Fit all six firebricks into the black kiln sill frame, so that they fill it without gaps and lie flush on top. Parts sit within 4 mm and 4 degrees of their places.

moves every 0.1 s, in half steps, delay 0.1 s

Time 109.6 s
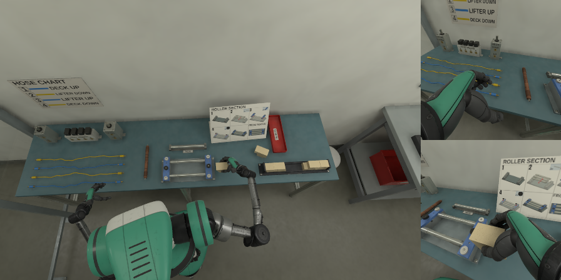C566 R520839358436577494490500600045t515516624i522575625m504576626r487575621l473573609e559790254 L345830315552579533554500416076t515499625i521408626m504407625r488407622l472406607e373824212

B497452500
B497450500
B497447500
B496445500
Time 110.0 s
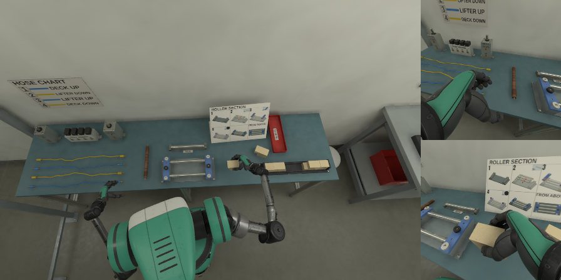C566 R539839362436577494490500600045t515516624i522575625m504576626r487575621l473573609e578790258 L364830319551579533554500416076t515499625i521408626m504407625r488407622l472406607e392824215

B496444500
B496444500
B496443500
B496443500
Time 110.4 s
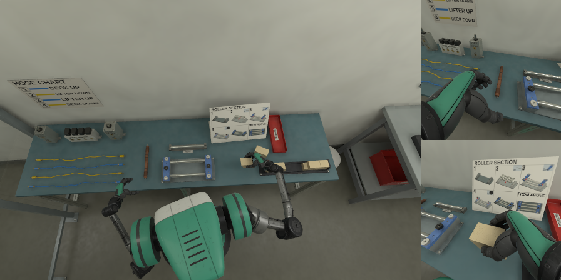C566 R565839367436576494490500600045t515516624i522575625m504576626r487575621l473573609e605790263 L389830324551579533554500416076t515499625i521408626m504407625r488407622l472406607e420824221

B496443500
B496444500
B496445500
B497446500
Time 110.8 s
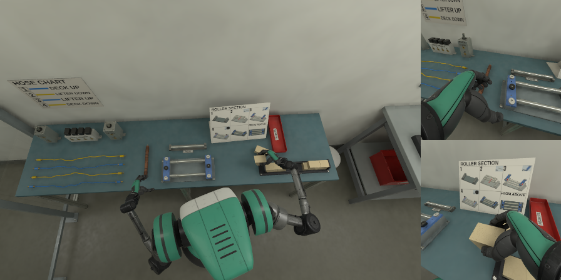C566 R587839371436576494490500600045t515516624i522575625m504576626r487575621l473573609e628790268 L411830328551579533554500416076t515499625i521408626m504407625r488407622l472406607e442824225

B497447500
B497449500
B496451500
B497453500
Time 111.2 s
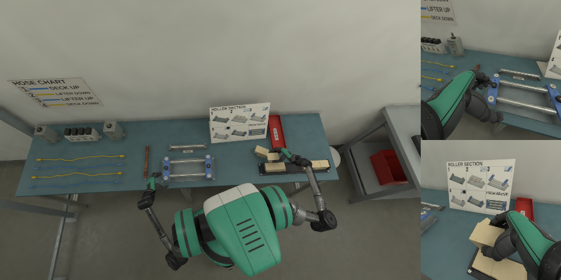C566 R608839376436576494490500600045t515516624i522575625m504576626r487575621l473573609e648790272 L432830333551579533554500416076t515499625i521408626m504407625r488407622l472406607e462824229

B497456500
B497459499
B497463499
B498466500
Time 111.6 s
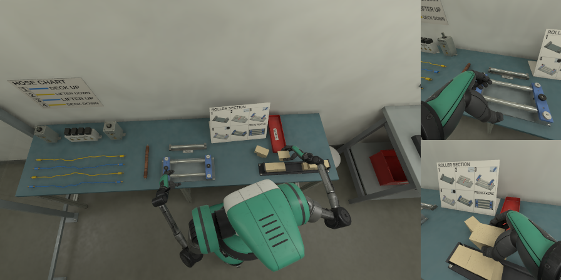C566 R624839378436576494490500600045t515516624i522575625m504576626r487575621l473573609e661790274 L448830336551579533554500416076t515499625i521408626m504407625r488407622l472406607e475824232

B498470501
B498473500
B499478500
B499482500
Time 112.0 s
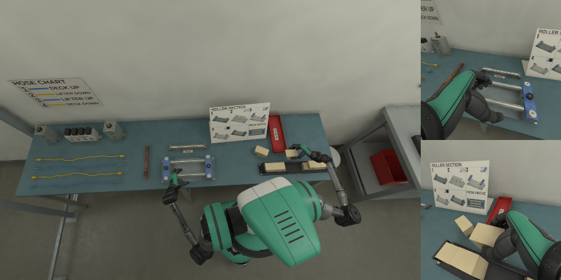C566 R636839381436576494490500600045t515516624i522575625m504576626r487575621l473573609e674790277 L460830338551579533554500416076t515499625i521408626m504407625r488407622l472406607e488824234

B499486500
B499491500
B500495500
hold
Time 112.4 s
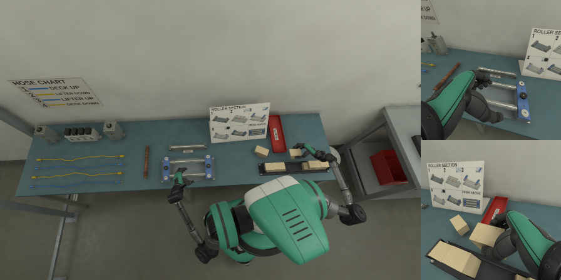C566 R642839382436576494490500600045t515516624i522575625m504576626r487575621l473573609e680790278 L466830339551579533554500416076t515499625i521408626m504407625r488407622l472406607e494824235

hold
hold
hold
hold
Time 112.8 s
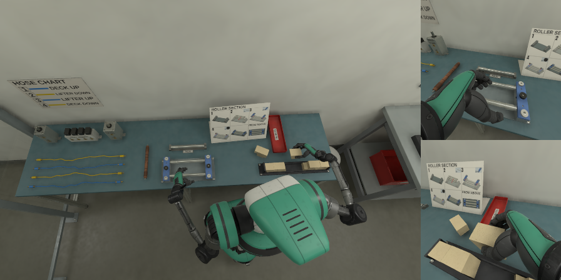C566 R642839382436577494490500600045t515516624i522575625m504576626r487575621l473573609e680790278 L466830339551579533554500416076t515499625i521408626m504407625r488407622l472406607e494824235

R511500457e474526454
R518504419e446548415
R514528414t503526495i499486497m500492498l499500500e442546419
R502552441e459528453
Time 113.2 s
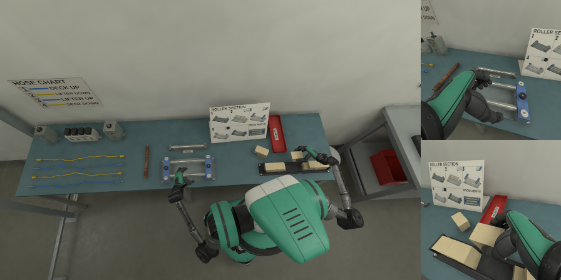C566 R645840375436577494491500600045t515516624i522575625m504576626r487575621l473573609e675795270 L467830340551579533554500416076t515499625i521408626m504407625r488407622l472406607e494824236

R493572472e476522485
R490574492e484522503
R491552501t501526494r501498500l500499500e492516505
R496522501
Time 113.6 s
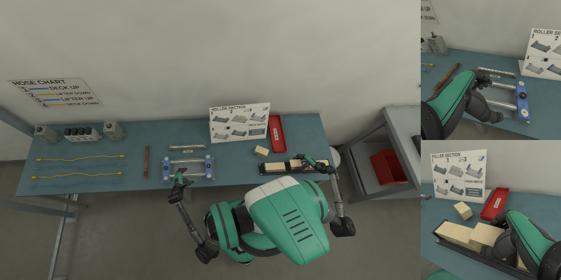C566 R644852367436577494490500600044t516516625i521575625m504575625r487575621l472573609e669801264 L466830339551579533554500416076t515499625i521408626m504407625r488407622l472406607e494824235

hold
hold
Rt501527494i499485497l501498500
hold
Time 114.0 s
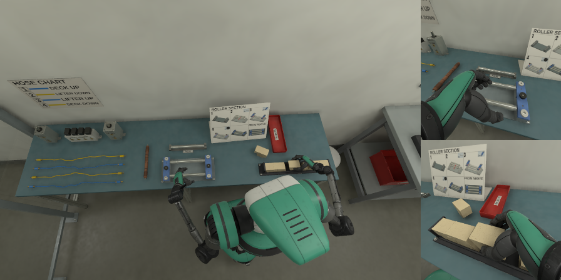C566 R644855367436577494490500600044t516516625i521575625m504575625r488575621l472572609e668802265 L466830339551579533554500416076t515499625i521408626m504407625r488407622l472406607e494824236

hold
R498500499
R494502498501500498500
R491506497
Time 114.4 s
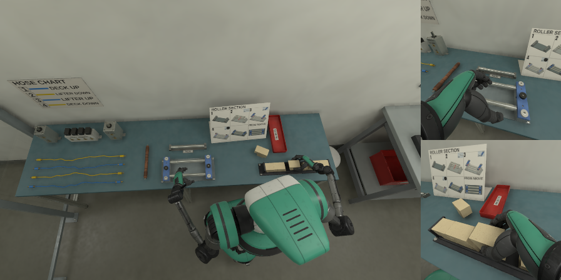C566 R644855367436577494490500600044t516516625i521575625m504575625r488575621l472571609e668802265 L466830340551579533554500416076t515499625i521408626m504407625r488407622l472406607e494824236

R490506498503500499500
R490506498503500499500
R490506498501498496500
R492508497
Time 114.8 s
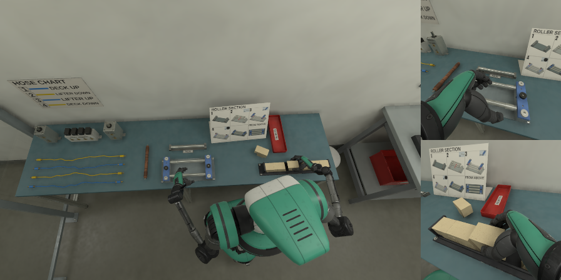C566 R642857367437577495490499600044t516516625i521575625m504575625r488575621l472571609e667802264 L466830339551579533554500416076t515499625i521408626m504407625r488407622l472406607e494824236

R494508498
R498510499
R497510501t500527494i500485497r500497500l500499500
R497510501
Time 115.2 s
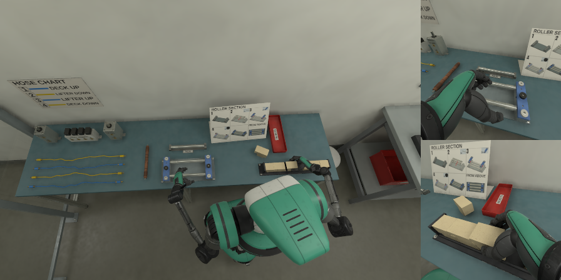C566 R641859367438578494490499599044t516516625i521575625m504575625r488575621l472571609e667803264 L466830339551579533554500416076t515499625i521408626m504407625r488407622l472406607e494824236

R496510499
R494510498
R492508499
R492506499
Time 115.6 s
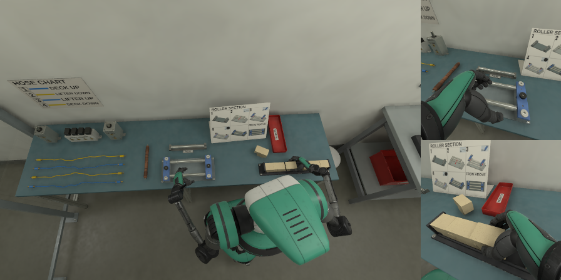C566 R640861367438578495490499599044t515516625i521575625m504575626r488575622l472571609e666804265 L466830339551579533554500416076t515499625i521408626m504407625r488407622l472406607e494824236

R494506498
R496506499
R496504499500500500500
hold
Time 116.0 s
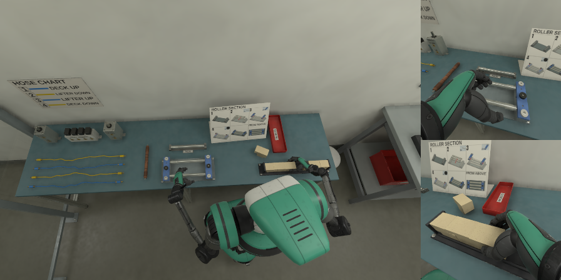C566 R639862367438578495490498599044t515516625i521575625m504575625r488575622l472571609e666804265 L466830339551579533554500416076t515499625i521408626m504407625r488407622l472406607e494824236

hold
Rt500513498i500492499m500496499r500498500
R496500499t501500500i500500501m500499500r500499500l501500500
Rt500499500i500501500m500501500r500501500l500501500
Rt500499500i500502500m500502500r500502500l500502500
Rt500499500i500502499m500502500r500503500l500503500
R498500499t500498500i500502500m500503500r500503500l500503500
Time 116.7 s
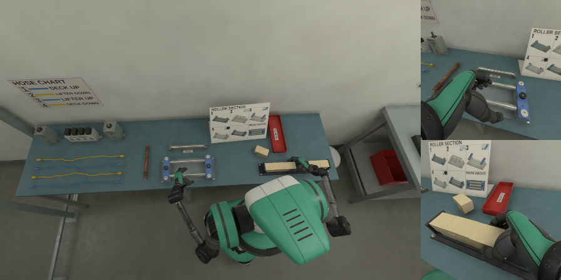C566 R639862367438578495490498599049t515514625i521577626m504577626r488576622l471572609e666804264 L466830339551579533554500416076t515499625i521408626m504407625r488407622l472406607e494824235

Rt500496500i500505500m500505500r500506500l501511500
Rt500497500i500504500
Rt500499500i500502500l501508499
hold
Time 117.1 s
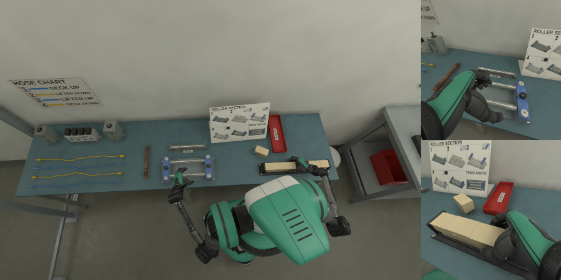C566 R639862366438578495490499599056t515511625i521582626m504582626r488582622l472583610e666804265 L466830339551579533554500416076t515499625i521408626m504407625r488407622l472406607e494824235

Rl500501500
hold
Rl500499500
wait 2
R502472501t500495500i500506500m500506500r500506500l500506500
R504442501t500491500i500510500m500510500r500510500l500510498
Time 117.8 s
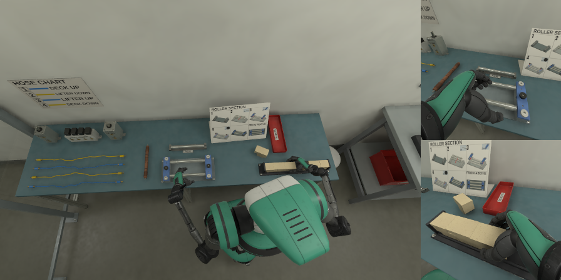C566 R639862367438578495490499599057t515511625i521582626m504583626r488583622l472585609e666804265 L466830339551579533554500416076t515499625i521408626m504407625r488407622l472406607e494824236

R503414503503496497500
R498406506504490495500e516478497
R490432509505478491500e509498516
R483468513507470488500t500499500
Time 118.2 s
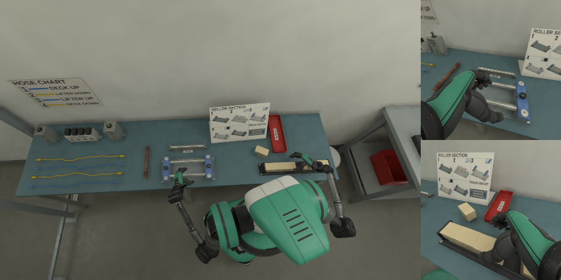C566 R639845367441580494485497599075t515502625i521592626m504592626r488593622l473591609e669800263 L466830339551579533554500416076t515499625i521408626m504407625r488407622l472406607e494824236

R481492517507464486500
R481498517508464484500
R482498515508464484500
R480498514508464484500
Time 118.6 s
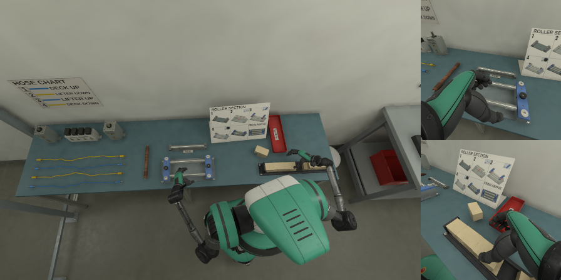C566 R635844370452587485461495592076t515501625i521592626m504592626r488593622l473591609e672800271 L466830340551579533554500416076t515499625i521408626m504407625r488407622l472406607e494824235

R480496514508464484500
R480496514510464484500
R481498512510466484500
R482498515509466486500
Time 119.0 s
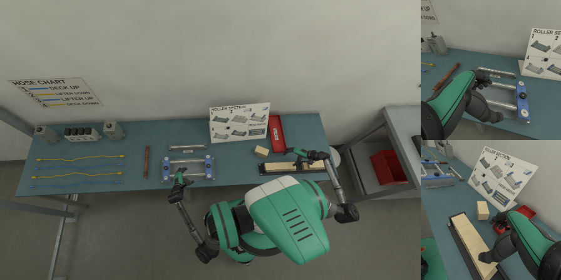C566 R631844372469593480437496577076t515501625i521592626m504592626r488593622l473591609e677797283 L466830339551579533554500416076t515499625i521408626m504407625r488407622l472406607e494824235

R480498514509464486500
R481498512511464487500e515480548
R481498510514464490500e512482538
R481498510517466493500
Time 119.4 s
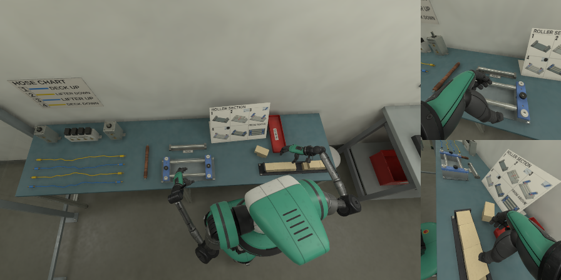C566 R629844375482596480421497561076t515501625i521592626m504592626r488593622l473591609e679794290 L466830339551579533554500416076t515499625i521408626m504407625r488407622l472406607e494824235

R481498512518466496500
R481498510518464498500
R483498511518464498500
R483498511518466498500
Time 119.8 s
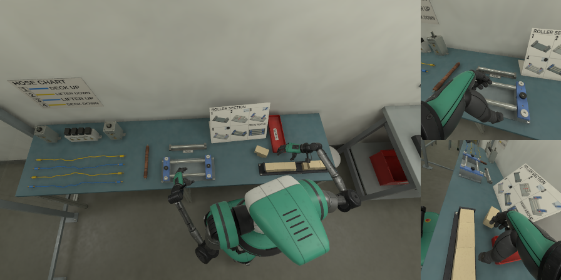C566 R625844377488599489408494539076t515501625i521592626m504592626r488593622l473591609e680793297 L466830339551579533554500416076t515499625i521408626m504407625r488407622l472406607e494824235

R481498510520466497500
R481498510520464497500
R481498510518464498500
R483500511518464498500
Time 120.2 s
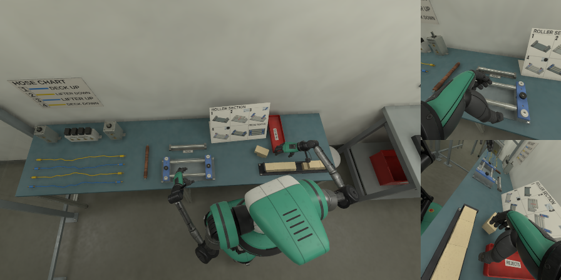C566 R622843380492600500401493514076t515501625i521592626m504592626r488593622l473591609e680793302 L466830339551579533554500416076t515499625i521408626m504407625r488407622l472406607e494824235

R483500511518466498500e497496526
R481500510520466499500
R481498510520464497500
R484498509518464496500
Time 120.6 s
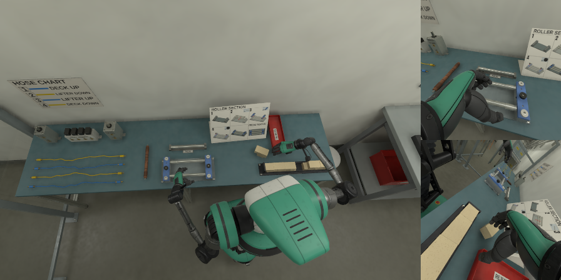C566 R618844382493599511401494488076t515501625i521592626m504592626r488593622l473591609e679792307 L466830339551579533554500416076t515499625i521408626m504407625r488407622l472406607e494824235

R484498509518464498500
R483500511516466502500
R483502511517466506500
R485500512516464508500
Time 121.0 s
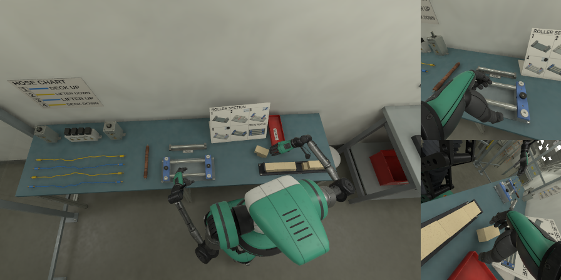C566 R615843385488597522408498461076t515501625i521592626m504592626r488593622l473591609e676795313 L466830339551579533554500416076t515499625i521408626m504407625r488407622l472406607e494824235

R486500510515464512500
R485500512512464513500
R485502512512464513500
R487500512513464511500
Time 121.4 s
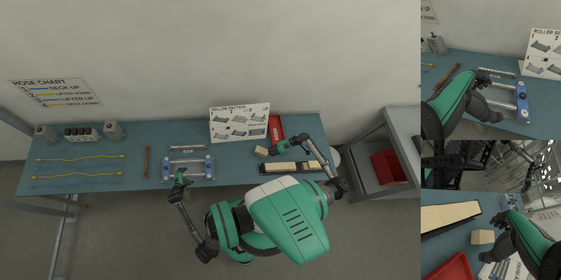C566 R612844387476593526419496441076t515501625i521592626m504592626r488593622l473591609e673797315 L466830339551579533554500416076t515499625i521408626m504407625r488407622l472406607e494824235

R487500512515466512500
R485500512514466514500
R485500512512464513500e483502530
R484500514513464511500e482498532
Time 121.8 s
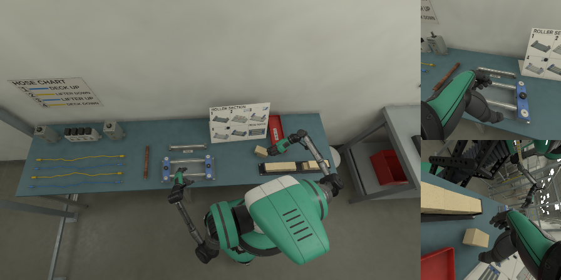C566 R609844390461588528437496423076t515501625i521592626m504592626r488593622l473591609e668800320 L466830339551579533554500416076t515499625i521408626m504407625r488407622l472406607e494824235

R486500514513466511500
R487500512513468511500
R493500508508478507500
R497500503503490503500
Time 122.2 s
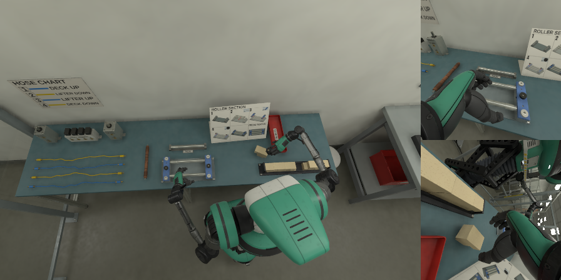C566 R605844392448582524458500409076t515501625i521592626m504592626r488593622l473591609e663801327 L466830339551579533554500416076t515499625i521408626m504407625r488407622l472406607e494824235

hold
hold
R476526502503496499500
R454554505503490499500t500502500i500498500m500498500r500498500l499499500
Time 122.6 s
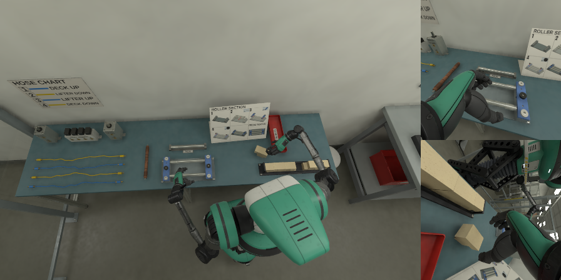C566 R605844392447582524459500409076t515501625i521592626m504592626r488593622l473591609e663801328 L466830339551579533554500416076t515499625i521408626m504407625r488407622l472406607e494824235

R447570504503490499500t500504500i500496500m500495500r500496500
R463568504501494498500i500496500
R481566500t500501500i499500500m500500499r500497500
R494560498500498500500t500509500i500496500m500498499
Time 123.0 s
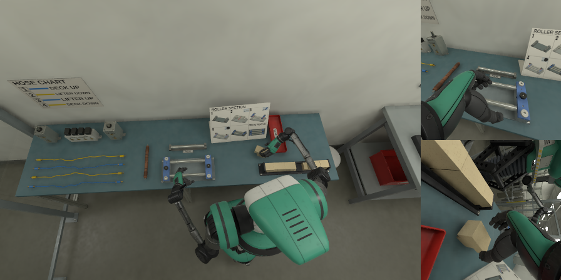C566 R596858393447582521464501407069t515505625i521588626m504588626r488589622l473587610e655806331 L466830340551579533554500416076t515499625i521408626m504407625r488407622l472406607e494824235

R501550498t500501500i500499500m500499500
R502536501502500501500t500507500i500496500m500497500
R500520500t500497500i500501500m500500501
hold
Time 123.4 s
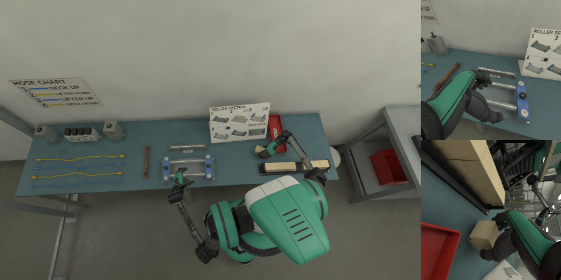C566 R596867393446581522465501406061t515510625i521586626m504586625r488588622l473586610e651809331 L466830339551579533554500416076t515499625i521408626m504407625r488407622l472406607e494824235

Rm500501500
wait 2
Rt500504500i500495500m500494500r500495500l500499499
Rt500510500i500490500m500489500r500489500l500493499
Rt500511500i500489500m500488500r500489500l499493499
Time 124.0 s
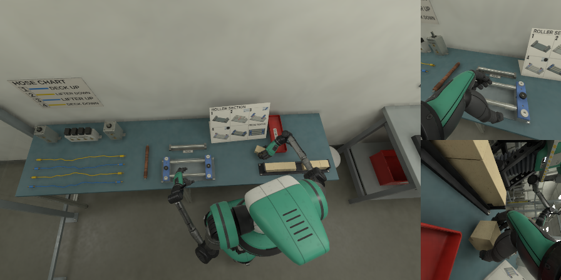C566 R596867393446581522464501407064t515507625i521586626m504586625r488587622l473585610e651809331 L466830339551579533554500416076t515499625i521408626m504407625r488407622l472406607e494824235

Rt500510500i500494500m500495500r500494500
Rt500497500i500495500m500495500r500495500
Rt501509498i500494499m500497499r500495500l500495500
Rt501522496i500488498m500494499
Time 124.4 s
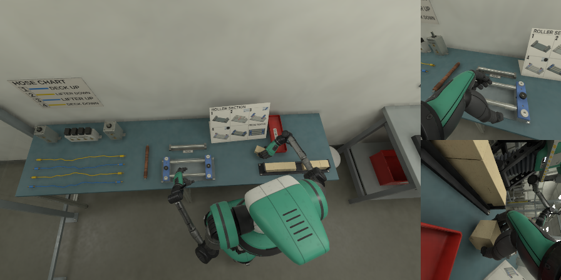C566 R596867393446581522464501407048t515514625i521577626m504576626r488576622l472578609e651809331 L466830339551579533554500416076t515499625i521408626m504407625r488407622l472406607e494824235

Rt502533492i500486497m500494498
Ri500485497r500494499
Rt502533491i499482496m501490497r500494498l500497500
R500500500
hold
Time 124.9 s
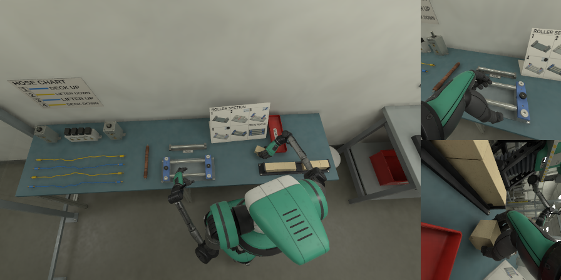C566 R596867393446581522464501407044t516516624i521576625m504575625r487574622l472573609e651809331 L466830339551579533554500416076t515499625i521408626m504407625r488407622l472406607e494824235

Rt501531492m500490498r500495499
R500494500t501529493i500483497m500491498
R500470500t501527494i500484497r501496499
R499438502t500525494i500485497m500492498
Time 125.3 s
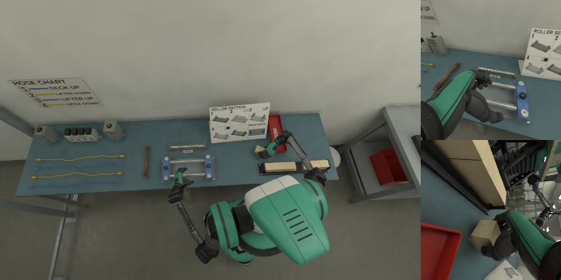C566 R596867393446582522465501407044t516516625i521576626m504575625r487574622l472571609e651809331 L466830339551579533554500416076t515499625i521408626m504407625r488407622l472406607e494824235

R502406501t499523495i500487497m500493498
R504390499500504500500t499521496i500487498r500497499
R515406495500516500500i500488498
R523436489499528502500t499523496i500487498
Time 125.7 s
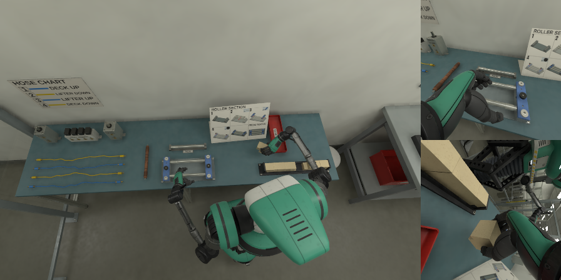C566 R597848393447582523463502407045t516515625i521575626m504575625r488574621l472571609e656805331 L466830339551579533554500416076t515499625i521408626m504407625r488407622l472406607e494824236

R529468485499538502500t499524495e557480448
R531488484499540502500t500526494i499486497
R534498482499542502500m501493498
R532500482500542500500t500527494m501492498
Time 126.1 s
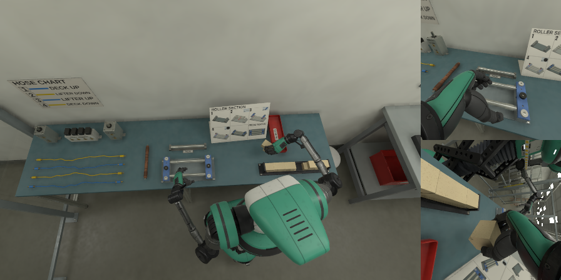C566 R602842391454582535440501420044t515515624i521575626m504575625r488574621l472571609e667801321 L466830339551579533554500416076t515499625i521408626m504407625r488407622l472406607e494824235

R532498482500542500500t500528493i500485497
R531498484500542500500t500529493
R533500484500542500500
R531500484500542500500t500528493
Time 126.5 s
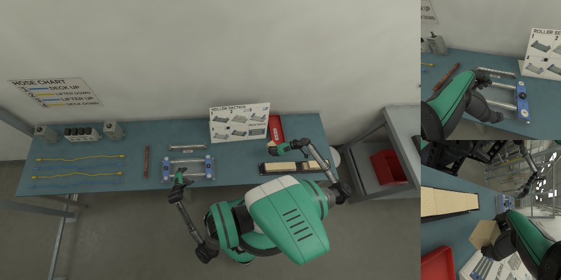C566 R609842388467582547419501441044t515516624i521575626m504575625r488574621l472571609e675797308 L466830339552579533554500416076t515499625i521408626m504407625r488407622l472406607e494824235

R532500482500542500500
R530500483500542500500
R530498483500540500500t500527494
R529498485500540500500
